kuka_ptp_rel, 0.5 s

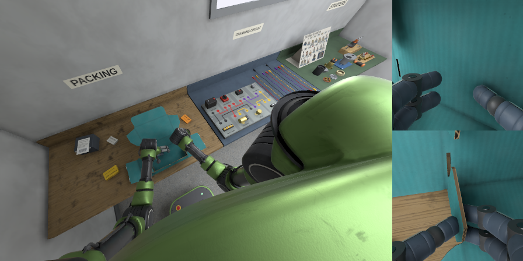R joints -19 -3 97 -35 -81 -62, 524 -124 75, 43 20 -88, -9 98 18, 0, tips 0 -5 140, 12 8 144, -12 8 143. L joints -23 6 83 -12 -87 -67, 486 9 31, 8 -49 -87, 6 87 -49, 32, tips 0 25 145, 12 -24 147, -12 -24 147. Torso joints 781. Base. Camera 88 -31 920, 44 -24 -87, -48 -88 0

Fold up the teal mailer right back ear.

R: PTP_REL {A1 -2.55, A2 -4.67, A3 1.52, A4 -2.08, A5 2.24, A6 5.22}
R: SET_thumb({thumb_x 0.0, thumb_y 1.0, thumb_z 0.7})
R: SET_index({index_x 0.0, index_y -0.6, index_z -1.0})
L: GRIP(55.1)
L: SET_thumb({thumb_x 0.0, thumb_y 1.0, thumb_z 0.0})
